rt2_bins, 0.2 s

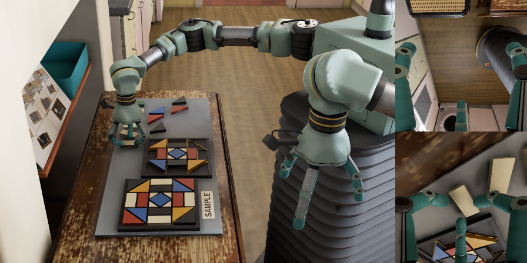R 524 -460 776, 0 0 -100, -100 -2 0, 41, tips 0 -29 133, 24 14 133, -24 14 133. L 466 275 1052, 0 0 -100, 0 -100 0, 142, tips 0 82 147, 71 -41 147, -71 -41 147. Base. Camera 1002 745 1600, -44 -73 -52, -86 51 1

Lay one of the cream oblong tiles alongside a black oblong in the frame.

0 128 128 125 128 128 128 182 128 128 128 128 128 128 128 128 128 128 128 128 128 128 128 0 128 128 128 128 128 128 128 128 128 128 128 128
